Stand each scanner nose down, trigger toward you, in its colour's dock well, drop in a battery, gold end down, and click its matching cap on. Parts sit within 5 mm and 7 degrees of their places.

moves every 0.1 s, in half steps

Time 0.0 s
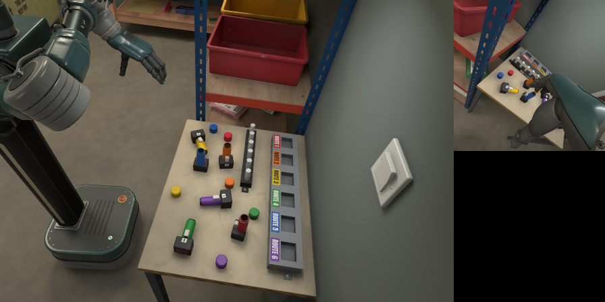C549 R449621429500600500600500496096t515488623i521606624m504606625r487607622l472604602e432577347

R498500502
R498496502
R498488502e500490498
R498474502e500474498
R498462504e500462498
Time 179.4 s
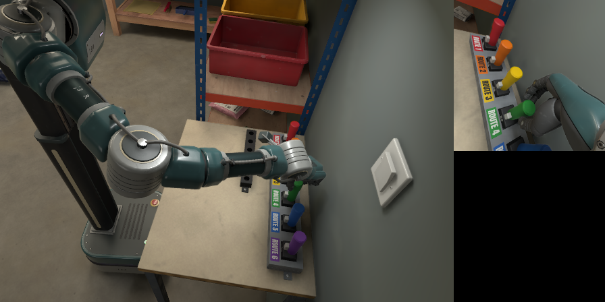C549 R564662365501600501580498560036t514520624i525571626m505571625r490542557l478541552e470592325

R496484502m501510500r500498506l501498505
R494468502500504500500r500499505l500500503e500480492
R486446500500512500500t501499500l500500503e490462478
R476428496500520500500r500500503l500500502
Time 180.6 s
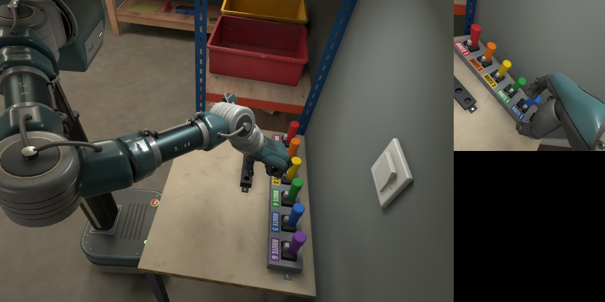C549 R534639357501600500599499515054t515512624i524581626m506581625r490540566l479539560e444577304

R480502498500508502500
hold
hold
hold
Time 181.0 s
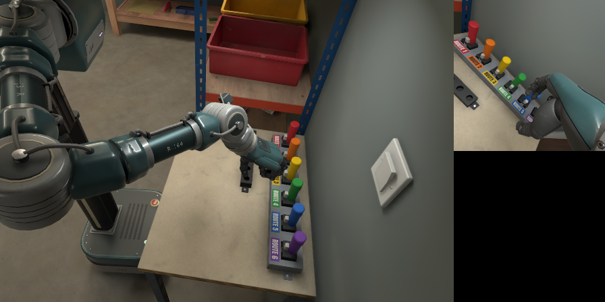C549 R532640356500600500599500512054t515512624i524581626m506581625r490540566l479539560e443577304

hold
hold
hold
hold
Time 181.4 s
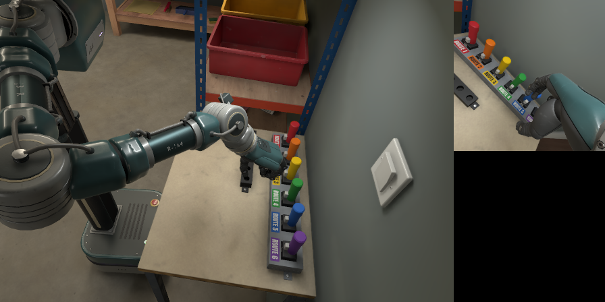C549 R532640356500600500599500512054t515512624i524581626m506581625r490540566l479539560e443577304

hold
hold
hold
hold
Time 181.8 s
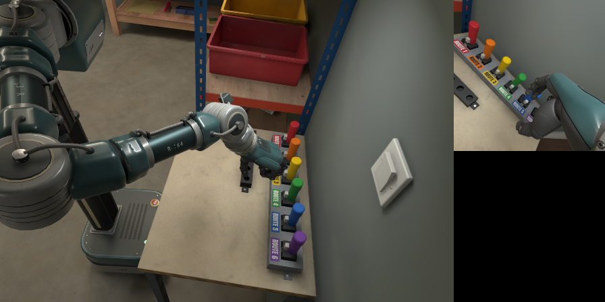C549 R532640356500600500599500512054t515512624i524581626m506581625r490540566l479539560e443577304

done
